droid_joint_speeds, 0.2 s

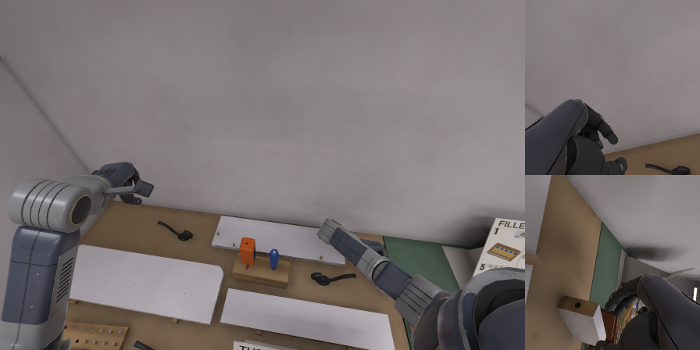R joints 53 34 -86 51 -7 -98 69, 338 -463 934, -70 -30 -64, 39 -92 0, 39, tips 15 20 124, 23 74 126, 6 74 125, -10 40 66, -22 39 59. L joints 43 40 -47 119 20 -92 22, 516 211 1287, 26 -1 -97, -97 0 -26, 10, tips 15 -29 125, 16 -64 125, 6 -44 74, -10 -41 66, -21 -39 59. Torso joints 843. Base. Camera 113 -17 1706, 69 -14 -71, -20 -98 0

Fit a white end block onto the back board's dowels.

[-0.42, -0.01, 0.19, -0.59, 0.09, 0.28, 0.19, 0.58, 0.000, 0.000, 0.000, 0.000, 0.000, 0.000, 0.000, 0.000, 0.000, 0.000, 0.000, 0.000, 0.000, 0.000, 0.000, 0.00, 0.00, 0.00, 0.00, 0.00, 0.00, 0.00, 0.90, 0.000, 0.000, 0.000, 0.000, 0.000, 0.000, 0.000, 0.000, 0.000, 0.000, 0.000, 0.000, 0.000, 0.000, 0.000, 0.000, 0.000, 0.000, 0.00]
